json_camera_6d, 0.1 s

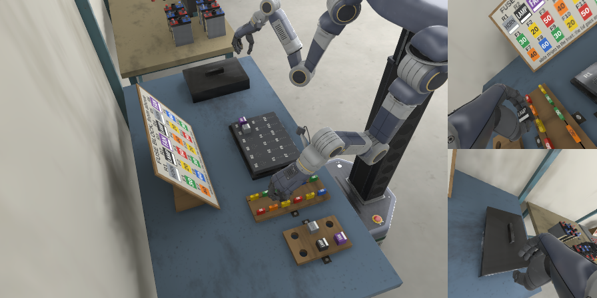R 89 -437 1482, 8 67 74, -95 -17 26, 30, tips 15 25 124, 21 69 125, 4 69 125, -12 70 122, -28 72 109. L 185 141 1048, 8 66 75, 95 -27 13, 23, tips 15 -28 124, 24 -66 125, 7 -66 125, -10 -42 56, -22 -41 51. Base. Camera 993, -8 -66 -75
{"right": {"position": [0.089, -0.437, 1.482], "rotation": [-0.296, 0.728, -0.619, -0.952, -0.167, 0.258], "gripper": 0.030, "thumb": [0.015, 0.025, 0.124], "index": [0.021, 0.069, 0.125], "middle": [0.004, 0.069, 0.125], "ring": [-0.012, 0.070, 0.122], "little": [-0.028, 0.072, 0.109]}, "left": {"position": [0.185, 0.141, 1.048], "rotation": [-0.288, -0.701, 0.653, 0.954, -0.267, 0.135], "gripper": 0.023, "thumb": [0.015, -0.028, 0.124], "index": [0.024, -0.066, 0.125], "middle": [0.007, -0.066, 0.125], "ring": [-0.010, -0.042, 0.056], "little": [-0.022, -0.041, 0.051]}, "base": [0.000, 0.000, 0.000]}

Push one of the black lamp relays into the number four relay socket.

{"right": {"position": [0.088, -0.437, 1.482], "rotation": [-0.295, 0.727, -0.619, -0.952, -0.167, 0.258], "gripper": 0.030, "thumb": [0.015, 0.024, 0.124], "index": [0.021, 0.070, 0.126], "middle": [0.004, 0.070, 0.125], "ring": [-0.012, 0.070, 0.122], "little": [-0.028, 0.072, 0.109]}, "left": {"position": [0.171, 0.105, 1.081], "rotation": [-0.288, -0.703, 0.651, 0.954, -0.266, 0.134], "gripper": 0.008, "thumb": [0.017, -0.047, 0.118], "index": [0.023, -0.058, 0.122], "middle": [0.006, -0.055, 0.121], "ring": [-0.011, -0.043, 0.055], "little": [-0.022, -0.042, 0.051]}, "base": [0.000, 0.000, 0.000]}
